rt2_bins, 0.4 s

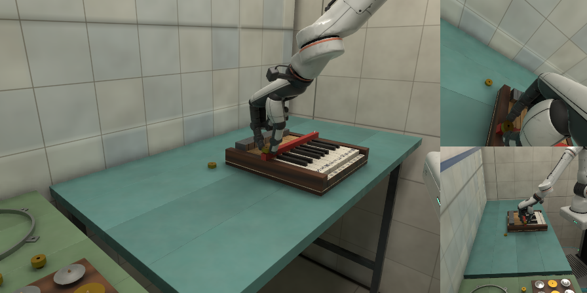R 561 -15 91, 1 -3 -100, 82 -57 3, 8, tips 18 43 177, 25 82 179, 9 64 98, -14 60 88, -31 57 80. Base. Camera 346 758 350, 39 -86 -31, -91 -41 -1

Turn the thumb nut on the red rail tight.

0 128 128 128 128 128 128 226 123 110 132 127 145 132 128 128 128 128 128 128 128 128 128 128 128 128
